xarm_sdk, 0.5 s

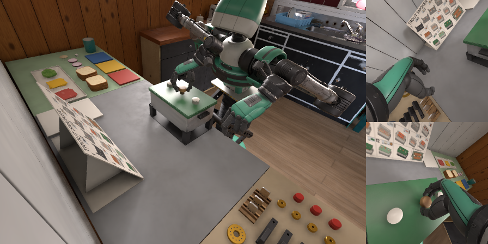R 460 74 196, 0 -1 -100, 77 -63 1, 32, tips 14 22 124, 24 69 126, 5 69 125, -10 42 56, -22 42 51. L 485 406 230, 0 0 -100, -97 26 0, 45, tips 15 -17 124, 24 -77 125, 6 -76 126, -10 -40 66, -21 -39 60. Base. Camera 904 668 638, -47 -60 -65, -82 57 7
right.set_servo_cartesian([460.3, 73.6, 196.1, 179.7, 0.3, 50.7])
right.set_gripper_position(285)
right.move_thumb(13.7, 21.7, 124.2)
right.move_index(24.1, 68.6, 126.0)
right.move_middle(5.0, 69.2, 125.1)
right.move_ring(-10.0, 41.8, 56.2)
right.move_little(-21.7, 41.6, 50.9)
left.set_servo_cartesian([484.9, 405.6, 230.3, -180.0, 0.0, -105.1])
left.set_gripper_position(395)
left.move_thumb(15.0, -17.0, 124.3)
left.move_index(23.7, -76.7, 125.4)
left.move_middle(6.2, -76.5, 125.5)
left.move_ring(-9.6, -40.0, 66.1)
left.move_little(-21.4, -39.1, 59.6)
base.move(0.0, 0.0, 0.0)

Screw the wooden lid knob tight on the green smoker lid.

right.set_servo_cartesian([459.2, 73.0, 195.6, 180.3, 0.7, 113.9])
right.set_gripper_position(366)
right.move_thumb(14.7, 18.8, 124.2)
right.move_index(24.2, 75.8, 125.5)
right.move_middle(5.5, 74.5, 125.1)
right.move_ring(-10.0, 40.5, 62.4)
right.move_little(-21.1, 39.3, 56.2)
left.set_servo_cartesian([484.6, 404.9, 230.8, -180.0, 0.1, -105.1])
left.set_gripper_position(393)
left.move_thumb(14.9, -17.3, 124.3)
left.move_index(23.4, -77.2, 125.3)
left.move_middle(6.2, -76.4, 125.6)
left.move_ring(-9.6, -40.0, 66.2)
left.move_little(-21.2, -39.3, 59.5)
base.move(-0.1, -0.1, 0.0)
